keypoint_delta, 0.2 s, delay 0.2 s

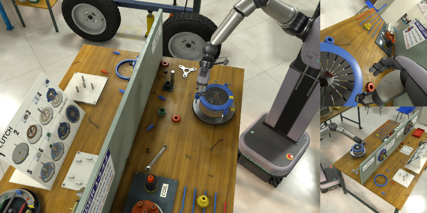R 207 1075 969, 4 100 -4, -39 -2 -92, 50, tips 13 5 105, 20 66 105, 5 68 105, -8 34 55. Base. Camera 1244, 0 78 63, 100 0 0

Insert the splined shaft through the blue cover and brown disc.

R431503569505498478485501530t500510499i500495500m500495500r500500500 B500500500
